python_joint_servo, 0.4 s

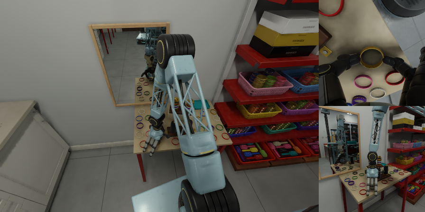R joints 7 49 8 126 -40 8 -87, 548 1 11, -1 1 -100, -58 82 1, 52, tips 0 -39 164, 30 118 162, 0 36 166, -30 118 162. Torso joints 542. Base. Camera 16 176 956, 66 -24 -71, -34 -94 0
arm.servo_j([0.121, 0.847, 0.131, 2.199, -0.703, 0.141, -1.523])
arm.gripper.move(0.052)
arm.move_thumb(0.000, -0.039, 0.164)
arm.move_index(0.030, 0.118, 0.162)
arm.move_middle(0.000, 0.036, 0.166)
arm.move_ring(-0.030, 0.118, 0.162)
torso.move(0.542)
base.move(0.000, 0.000, 0.000)

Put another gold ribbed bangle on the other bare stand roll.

arm.servo_j([0.136, 0.836, 0.149, 2.201, -0.701, 0.156, -1.529])
arm.gripper.move(0.037)
arm.move_thumb(0.000, -0.022, 0.158)
arm.move_index(0.030, 0.105, 0.171)
arm.move_middle(0.000, 0.011, 0.155)
arm.move_ring(-0.030, 0.105, 0.171)
